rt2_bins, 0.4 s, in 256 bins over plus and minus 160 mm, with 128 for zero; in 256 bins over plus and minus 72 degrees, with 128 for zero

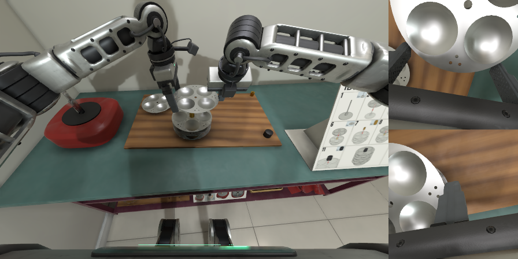R 489 -94 184, 42 -1 -91, 0 -100 1, 0. L 490 62 183, 1 -17 -99, -100 -1 -1, 110. Base. Head 0 50. Camera 117 0 453, 64 0 -77, 0 -100 0

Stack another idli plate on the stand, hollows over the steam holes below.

0 128 137 122 128 128 128 255 128 138 121 128 128 127 2 128 128 128 128 128
